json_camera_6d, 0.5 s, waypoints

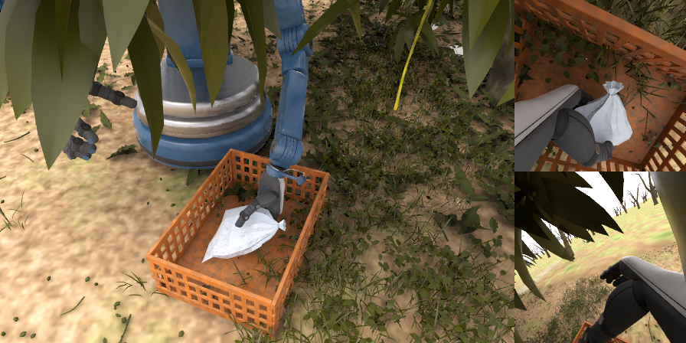R -308 -109 752, 87 48 14, -20 59 -78, 136, tips 21 -15 175, 30 148 177, 6 149 178, -18 150 173, -40 147 146. L -37 175 1130, -73 67 -14, -34 -53 -78, 75, tips 22 -30 176, 29 -128 180, 7 -125 180, -18 -120 173, -39 -124 155. Camera 956, -1 -76 -64
{"right": {"position": [-0.308, -0.109, 0.752], "rotation": [0.457, -0.649, -0.608, -0.202, 0.590, -0.782], "gripper": 0.136, "thumb": [0.021, -0.015, 0.175], "index": [0.030, 0.148, 0.177], "middle": [0.006, 0.149, 0.178], "ring": [-0.018, 0.150, 0.173], "little": [-0.040, 0.147, 0.146]}, "left": {"position": [-0.037, 0.175, 1.130], "rotation": [0.591, 0.521, -0.615, -0.340, -0.531, -0.776], "gripper": 0.075, "thumb": [0.022, -0.030, 0.176], "index": [0.029, -0.128, 0.180], "middle": [0.007, -0.125, 0.180], "ring": [-0.018, -0.120, 0.173], "little": [-0.039, -0.124, 0.155]}}

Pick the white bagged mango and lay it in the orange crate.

{"right": {"position": [-0.308, -0.109, 0.752], "rotation": [0.457, -0.650, -0.607, -0.202, 0.589, -0.782], "gripper": 0.136, "thumb": [0.021, -0.015, 0.175], "index": [0.030, 0.148, 0.177], "middle": [0.006, 0.149, 0.178], "ring": [-0.018, 0.150, 0.173], "little": [-0.040, 0.147, 0.146]}, "left": {"position": [-0.024, 0.161, 1.129], "rotation": [0.591, 0.518, -0.618, -0.354, -0.522, -0.776], "gripper": 0.084, "thumb": [0.021, -0.023, 0.176], "index": [0.029, -0.134, 0.180], "middle": [0.007, -0.131, 0.179], "ring": [-0.018, -0.127, 0.173], "little": [-0.039, -0.129, 0.154]}}
